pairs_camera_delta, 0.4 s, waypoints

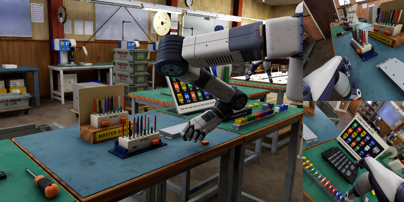R 544 -109 1386, -2 98 20, -80 -13 58, 96, tips 15 -12 123, 21 106 124, 4 106 125, -13 107 122, -28 104 102. L 145 147 1021, -30 82 49, 80 -6 59, 24, tips 17 -20 107, 17 -74 107, 6 -43 74, -10 -41 64, -22 -40 57. Base. Camera 372, 2 -98 -20

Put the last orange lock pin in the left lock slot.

R: position x=+0 y=+0 z=+0 rotation rx=+0.0 ry=+0.0 rz=+0.1 | L: position x=+59 y=+3 z=+25 rotation rx=-0.2 ry=+3.2 rz=+0.9 grip=-1 thumb thumb_x=+0 thumb_y=-1 thumb_z=+0 index index_x=+0 index_y=+1 index_z=+0 middle middle_x=+0 middle_y=+0 middle_z=+0 ring ring_x=+0 ring_y=+0 ring_z=+1 little little_x=+0 little_y=+0 little_z=+0 | base forward=+0 left=+0 turn_left=+0.0
